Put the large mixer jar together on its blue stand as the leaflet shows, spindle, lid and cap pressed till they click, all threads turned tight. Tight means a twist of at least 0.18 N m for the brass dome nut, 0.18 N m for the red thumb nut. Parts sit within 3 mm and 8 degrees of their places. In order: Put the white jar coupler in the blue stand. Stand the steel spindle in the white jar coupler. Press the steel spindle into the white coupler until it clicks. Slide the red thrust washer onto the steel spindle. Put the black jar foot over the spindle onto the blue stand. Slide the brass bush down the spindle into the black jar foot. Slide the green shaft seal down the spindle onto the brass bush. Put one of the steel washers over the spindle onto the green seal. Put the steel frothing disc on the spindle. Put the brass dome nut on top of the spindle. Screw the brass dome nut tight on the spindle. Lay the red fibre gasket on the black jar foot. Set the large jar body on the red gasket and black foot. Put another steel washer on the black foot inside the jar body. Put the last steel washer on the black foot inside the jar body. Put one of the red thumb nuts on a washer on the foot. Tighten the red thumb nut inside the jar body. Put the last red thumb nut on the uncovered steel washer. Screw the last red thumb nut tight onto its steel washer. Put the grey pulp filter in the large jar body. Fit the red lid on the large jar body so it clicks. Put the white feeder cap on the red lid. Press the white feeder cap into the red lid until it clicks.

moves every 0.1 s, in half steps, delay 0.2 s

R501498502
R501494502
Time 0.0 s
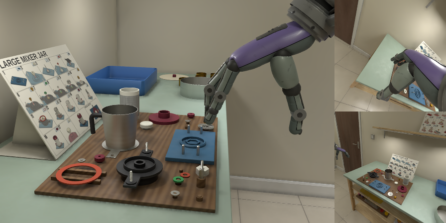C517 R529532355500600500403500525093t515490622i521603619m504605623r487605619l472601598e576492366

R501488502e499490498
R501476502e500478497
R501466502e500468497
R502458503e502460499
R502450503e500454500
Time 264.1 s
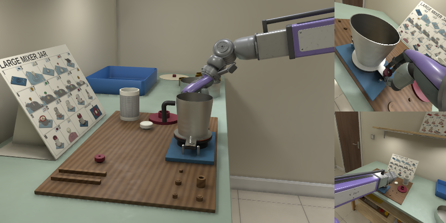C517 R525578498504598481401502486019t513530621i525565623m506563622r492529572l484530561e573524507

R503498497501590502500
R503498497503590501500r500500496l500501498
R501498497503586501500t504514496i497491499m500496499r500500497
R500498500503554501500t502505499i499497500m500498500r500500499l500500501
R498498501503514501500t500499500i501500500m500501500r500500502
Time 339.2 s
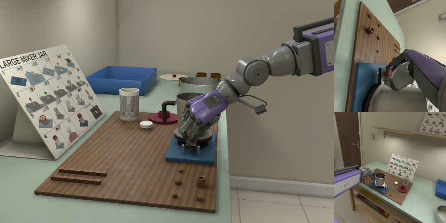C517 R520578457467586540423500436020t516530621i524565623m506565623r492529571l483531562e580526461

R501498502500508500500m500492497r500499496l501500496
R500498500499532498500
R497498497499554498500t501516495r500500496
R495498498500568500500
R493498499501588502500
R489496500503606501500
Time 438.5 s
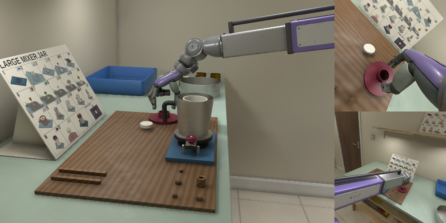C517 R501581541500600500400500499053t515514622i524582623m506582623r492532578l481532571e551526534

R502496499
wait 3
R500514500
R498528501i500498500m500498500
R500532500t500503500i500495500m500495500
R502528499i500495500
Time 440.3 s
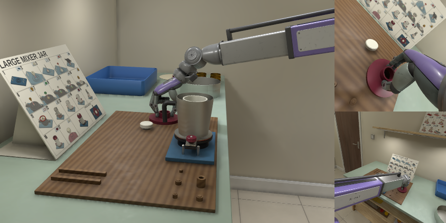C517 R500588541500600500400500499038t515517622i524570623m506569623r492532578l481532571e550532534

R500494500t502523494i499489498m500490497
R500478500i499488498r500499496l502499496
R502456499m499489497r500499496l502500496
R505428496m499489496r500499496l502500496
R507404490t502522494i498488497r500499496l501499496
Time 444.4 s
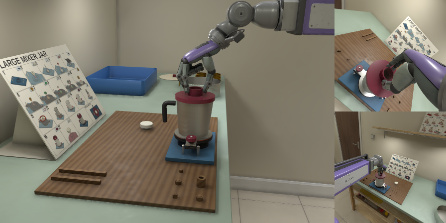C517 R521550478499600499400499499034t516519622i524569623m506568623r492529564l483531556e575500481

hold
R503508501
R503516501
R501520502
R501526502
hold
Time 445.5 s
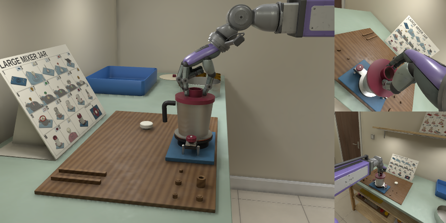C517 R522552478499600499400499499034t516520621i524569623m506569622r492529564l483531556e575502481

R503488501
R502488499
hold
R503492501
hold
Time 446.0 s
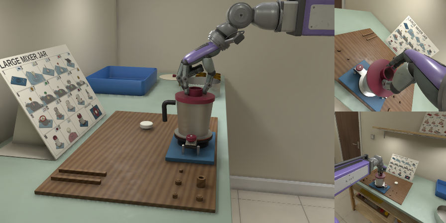C517 R522551478499600499400499499034t515520621i524569623m506569623r492529564l483531556e575500480

hold
R503496501
R503500501t501516496i499491498m500491497r500500499
R503500501500498500500t500506499i500497499m500497499l500500501
Rt500499500i500501500m500501500r499500500l499500500
Rr499500500l501500500
Rt500499500i499501500m500501500r500501500l501500500
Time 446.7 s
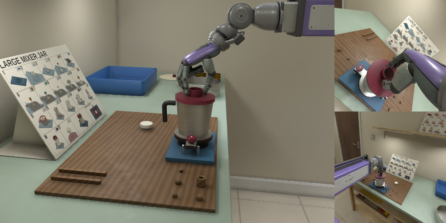C517 R522551477499600499400499498035t515519622i525570623m506569623r492529564l483531557e575501481

Ri500501500m500501500r501500500l501500500
Rt500497500i500503500m500503500
R501498502t500495500i500508500m500509500r500500503l500500502
Rt500495500i500509500m500509500r499499506l500500508
Rt500498500i499506500r499501510l500500506
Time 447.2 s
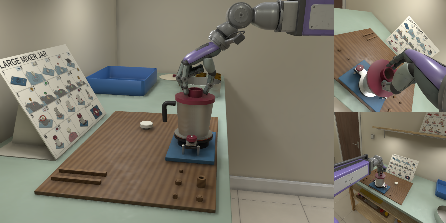C517 R522551477499600499400499498041t515517622i524573623m506573623r492529565l483531556e575500481

R503496501m501502500l500501509
R503476501t500501500r500502505l500501505
R499456503t500498500i500503500m500503500r500502504l500501507
R487446515t500497500l500501502
R473452532l500501502
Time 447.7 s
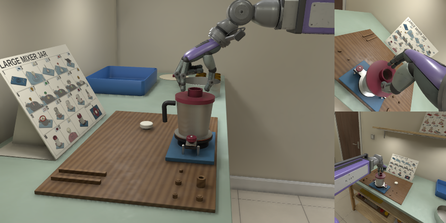C517 R522547478499600499400499498052t515514622i523581623m506581623r492530576l482531567e575499481

R454494553l500501502
R439540571
R432560578502500499500
R432562578
R433562576
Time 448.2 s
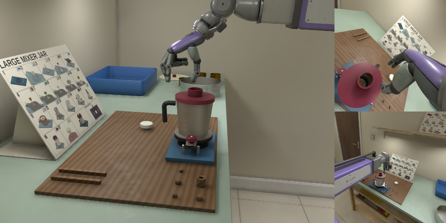C517 R510546490500600499400500498057t515511622i524583623m506584623r492532578l482532570e565495490

R434564577
R432564578
R437566574503502501500
R453580556
R473592532
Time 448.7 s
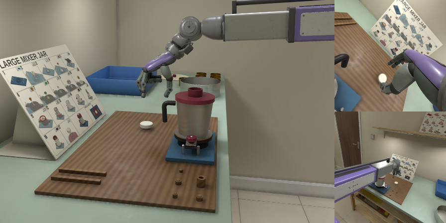C517 R491564511500600499400500498057t515511622i524583623m506584623r492532578l482532570e545510507

R490580513
R500556504
R503526501500500500500
R502508499
hold
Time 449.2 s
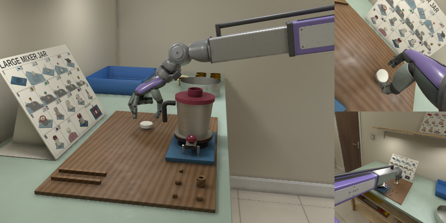C517 R486583517500600500400500498057t515511622i524583623m506584623r492532578l482532570e537527514

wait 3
R503498501
hold
hold
R502508499
R502520499t500501500m500498500
R502526499t500504500i500497500m500495500
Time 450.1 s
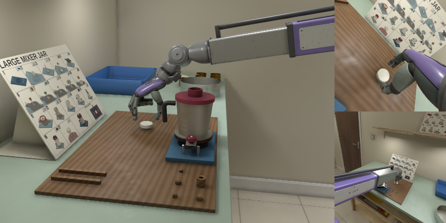C517 R486584517500600500400500498057t515511622i524583623m506584623r492532578l482532570e537529514

R502524499
Rt500504500i500497500m500494500
R503502501i500497500m500494500
Rt500502500i500497500m501494500
Rt500502500i500497500m501494500
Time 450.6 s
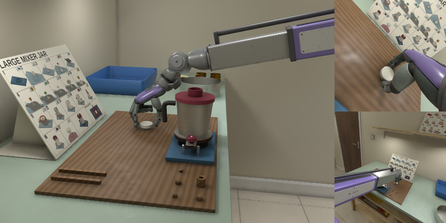C517 R486590517501600500400501498049t515515622i524581623m506578623r492532578l482532570e537533514

Rt500502500i500496500m500494500
Rt500503500i500495500m500494500
Rt500499500i500494500m500498500
Ri500493500
R500498500i500493500m500500499
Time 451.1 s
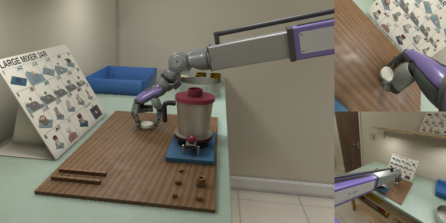C517 R486590517500600500400500498040t515517622i524574623m506570624r492532578l482532570e537534514

Rt500502500i500497500m500498499
Rt500509499i500497499m500495499r500499498
Rt501515498i499495499m500492498r500499496l501499497
R503488501t501518496i499492498m499492497l501499496
R503468501m499492497r500499496
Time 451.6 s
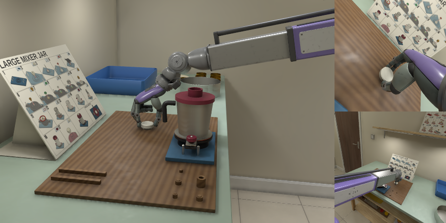C517 R486590517500600500400500498038t515516622i524570623m507568623r492531578l482532570e537534514

R505440496t501512498i499494499m500494498r500499496l502499496
R510414489t501511498r500499496l501500496
R520396480r500499496l501500496
R531394471t501512498r500499496l501499496
R539398461t501514497i499493499m499493498r500499496l501500496
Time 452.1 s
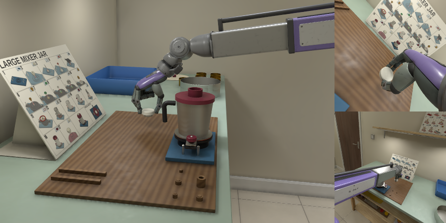C517 R487575515500600500400500498037t515517622i524570623m507568623r492530572l483531563e538523513

R548408450t501516497i499492499m499493498r500499496
R556418438m499492498r500499496l500500498
R564428432r500500496l500500498
R569438428i499491498
R570446425r500500497
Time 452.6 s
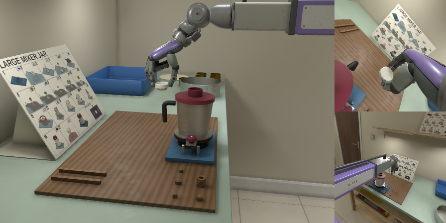C517 R499550502500600500400500498036t515518622i523570623m506567623r492528567l484531558e550501502

R571456423
R572470425
R560492438
R538514461
R518522481
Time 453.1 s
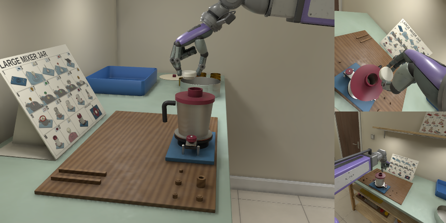C517 R518539482500600500400500498036t515517622i523570623m506567623r492528565l483531556e569491485

hold
R502504499
R501500502
hold
hold
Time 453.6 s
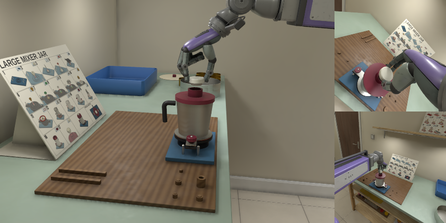C517 R522542478500600500400500498036t515517622i523570623m506567623r492528565l483531556e574493480

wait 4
R500502504
R499506507501500502500
hold
R501502502
R501506502
R501512502
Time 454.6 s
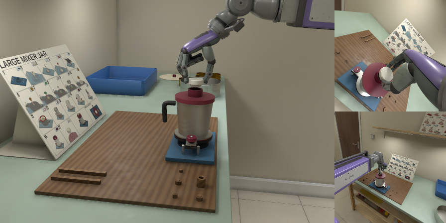C517 R521543479500600500400500498036t515517622i523570623m506567623r492528565l483531556e574494481

R501514502
R503514501
R503508501
hold
hold
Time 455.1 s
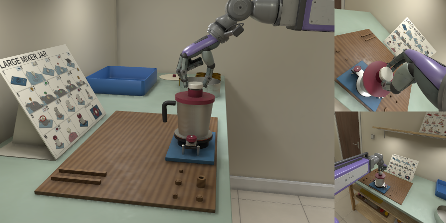C517 R521546479500600500400500498036t515517622i523570623m506567623r492528565l483531556e574497481

R501500502t500508499i500496500m500496499
Rt500499500i500499500m500499500r500500501
Ri500501500m500501500r500500499
Rm500501500r500500499
Rt500500499i500501500m500501500r500500499
Rt500499500i500501500m500502500
Rt500495500i500505500m500505500r500500501l500500501
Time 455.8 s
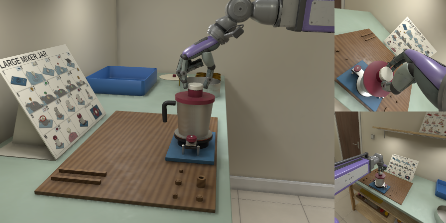C517 R521547479500600500400500498040t515515622i524571623m506569623r492528565l483531556e574497481

Rt500495500i500508500m500510500r499501505l499500505
Rt500498500m500510500l500499507
Rt500501500r500501504l499501507
R502494499t500503500r500502506l500501505
R506486499t500503500
R508480499t500503500r499502505l500501502
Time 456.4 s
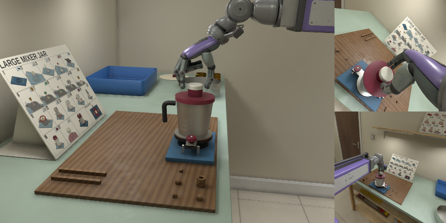C517 R521547479500600500400500498053t515511622i524579623m506580623r492529571l483530562e574497481

R508480499r499501504l500501506
R508484499
R504492500r500500501
hold
Ri500499500m500497499
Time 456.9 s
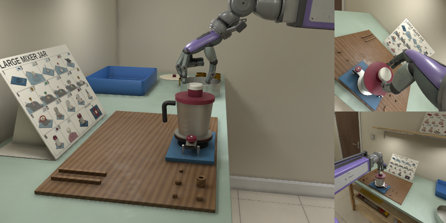C517 R523543478500600500400500498050t515515622i524579623m506580623r491531578l482532569e576494480

Rt500504500i500495500m500494500
Rt500507500i500492500m500491500
Rt500510500i500490500
Rt500509500i500495500m500495500
Rt500498500i500497500m500497500
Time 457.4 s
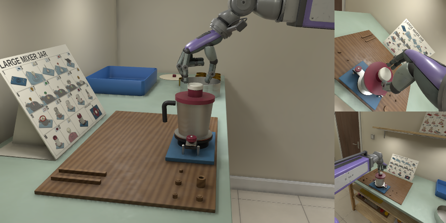C517 R523543478500600500400500498045t515517622i524577623m506576623r491531579l482532570e576494480

Rt500505498i500494499m500492498r500499497l500500499
Rt500501500i500498500m500498500r500500499l500501501
Rt500503500i500498500m500499500
Rt501510498i499495499m500496499r500499497l501500499
Rt500501500i500501500m500501500r500500499l500500501
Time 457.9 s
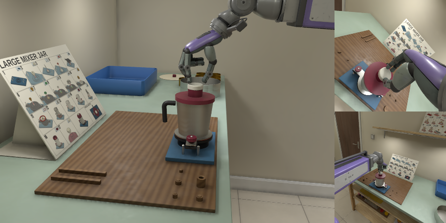C517 R523543478500600500400500498025t515526621i524566623m506566622r491531578l482532569e576494480

R503506501r501500500
R503516501r500500501
R501520502
R501524502t500499501m501502501
R503524501t500499501i500501500
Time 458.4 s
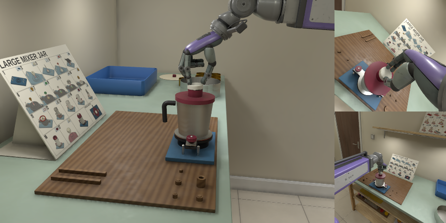C517 R523544478499600500400499498024t515528621i524567623m506567622r492531578l482532570e576495480

Rt500501500i500501500m500504502
Rt500508498i500497499m500500501r500499497l501500499
Rt501515495i499493498m500497500r500499496l501499496
Ri499493499r500499496l502499496
Rt500508498i499496499m500499501r500499496l502499496
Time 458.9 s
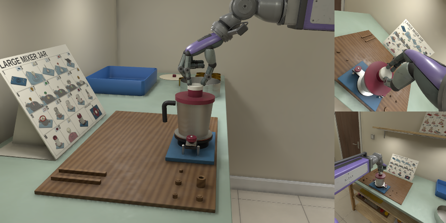C517 R523545478498600501400498498023t516529621i524567622m506566620r491531578l482532569e576496480

R501520502t500507499i499496500m500500502r500499496l501500497
R501508502t500506499i500497500r500499496
R501492502r500500497
R502470504l500500501
R502448510t500503499
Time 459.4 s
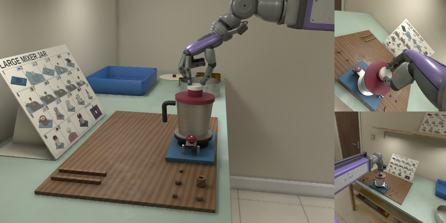C517 R523544478499600500400499498021t515530621i524566623m506567621r492529572l483531564e576496480

R508446542t500494501i500506501m500506501r500500501l500500502
R512454576t499480502i500517501m500516501r500501503l500501504
R517464597t500473502i500524500m500522501r500501504l500501504
R518474599t500477501i500519499m500517500l499502504
R514480581r500501503l500501502
